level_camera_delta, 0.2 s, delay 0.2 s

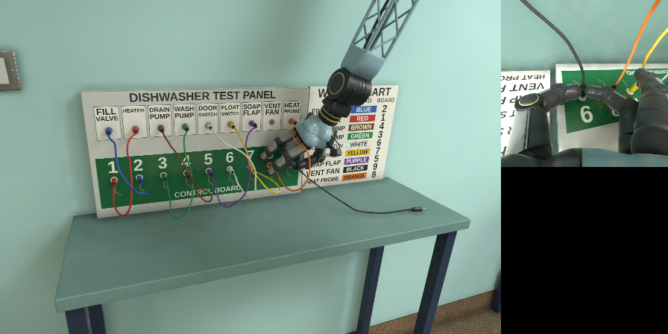R 140 343 968, -40 87 29, -85 -24 -46, 4, tips 0 -17 159, 30 95 176, 0 11 162, -30 95 176. Camera 450, 1 34 94, 100 -3 0

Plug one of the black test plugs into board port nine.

R493498507499500500496t500519487i500499500m500471478r500500500
